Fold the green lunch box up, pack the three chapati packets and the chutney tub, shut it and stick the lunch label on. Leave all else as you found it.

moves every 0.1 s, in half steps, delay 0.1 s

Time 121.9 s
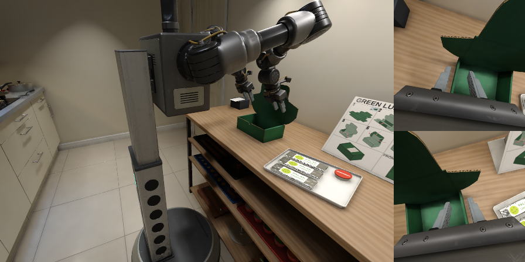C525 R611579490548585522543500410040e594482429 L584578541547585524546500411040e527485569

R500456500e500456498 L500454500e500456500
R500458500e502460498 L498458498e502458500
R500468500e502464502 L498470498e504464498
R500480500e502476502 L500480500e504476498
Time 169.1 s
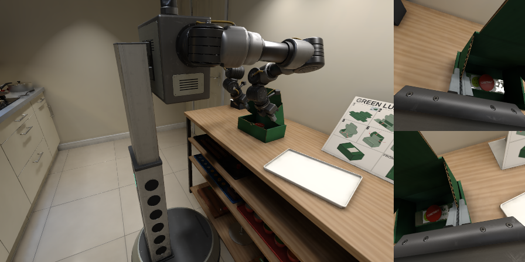C525 R604594488563571531543501410002e597511430 L581593536563571532546499411002e534507564

R498506500503500490500 L496512496e512512473
L498506498500500500500
L498504500
hold
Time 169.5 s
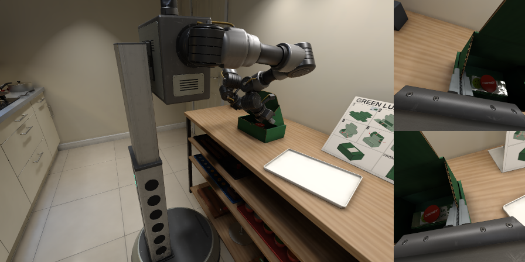C525 R603597488570563534543501410002e594514436 L580596535570563535546499411002e537511556

hold
hold
hold
R502498498
hold
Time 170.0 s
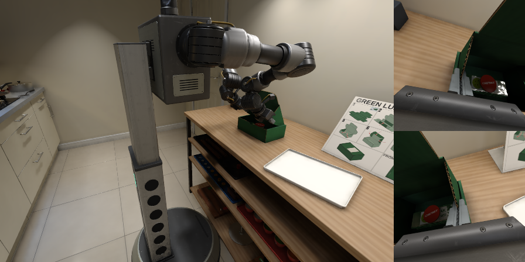C525 R603597488570563534543501410002e594514436 L580596535569563535546499411002e537511556

hold
hold
R502500500500502500524
hold
